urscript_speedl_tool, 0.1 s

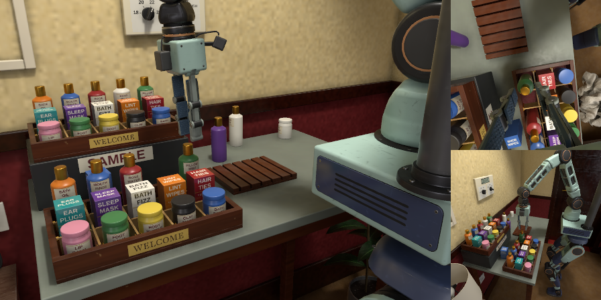R -80 219 771, 5 100 4, 54 0 -84, 40. Base. Camera 1192, -1 33 94, 100 2 0

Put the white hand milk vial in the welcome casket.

speedl(in_tool([0.211, -0.180, 0.022, 0.00, 0.22, -0.28]), a=5)
rq_move(185)
set_base([0.000, 0.000, 0.00])
